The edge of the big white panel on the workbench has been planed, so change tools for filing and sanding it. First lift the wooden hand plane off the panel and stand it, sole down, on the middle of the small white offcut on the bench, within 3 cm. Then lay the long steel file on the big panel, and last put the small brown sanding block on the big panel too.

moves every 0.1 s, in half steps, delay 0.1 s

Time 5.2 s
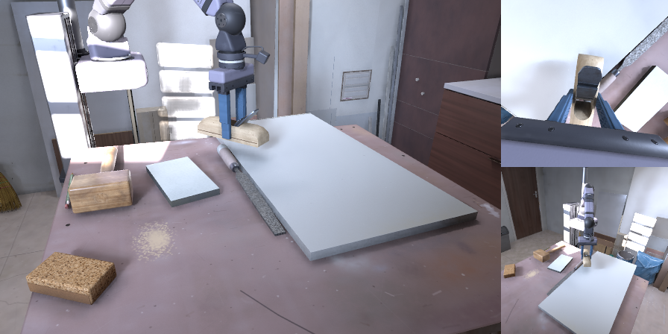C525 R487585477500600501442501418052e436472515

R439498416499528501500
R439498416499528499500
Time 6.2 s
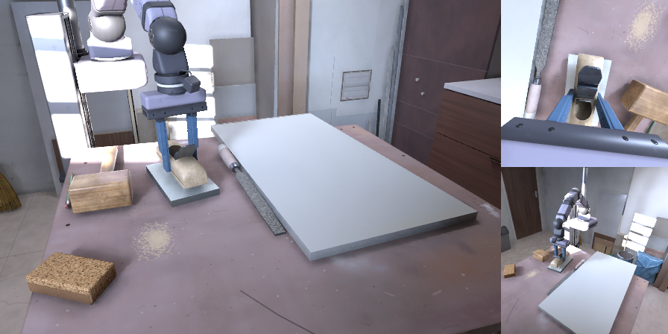C525 R460591439500600501413501451052e425481495

hold
hold
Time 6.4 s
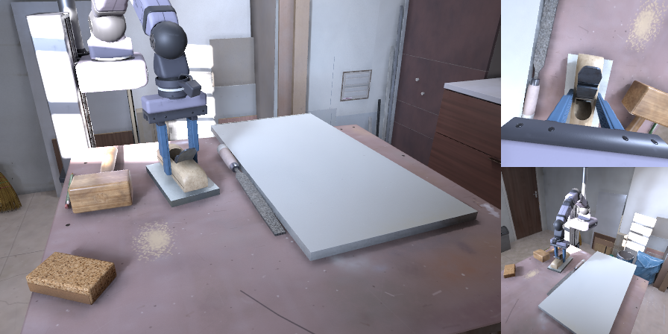C525 R460592440500600501413500450052e425482495

R500502500
R500510500
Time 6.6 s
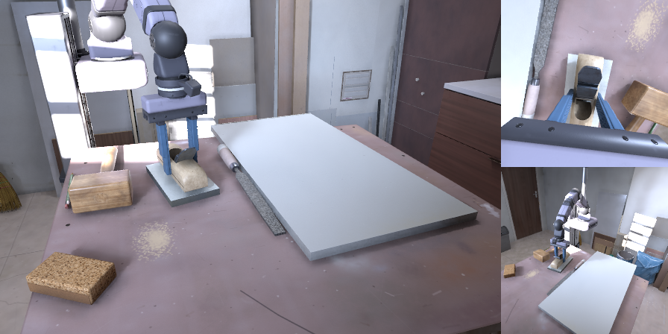C525 R460592440500600501413500450052e425482495

R500512500
R500512500499500499536
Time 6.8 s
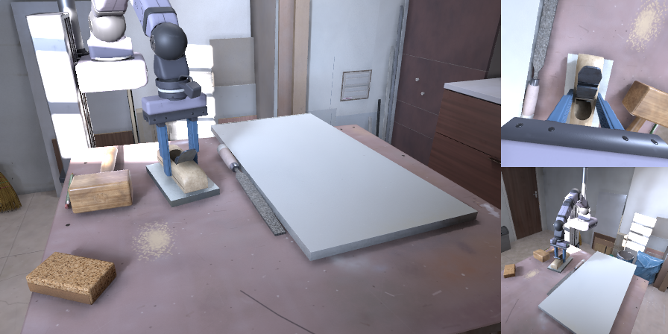C525 R460593440500600501413500450052e426482494

R500508500
hold
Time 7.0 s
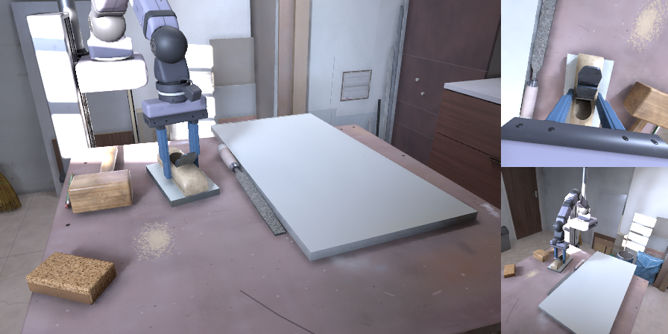C525 R460594439500600500413500450069e426483494

hold
hold
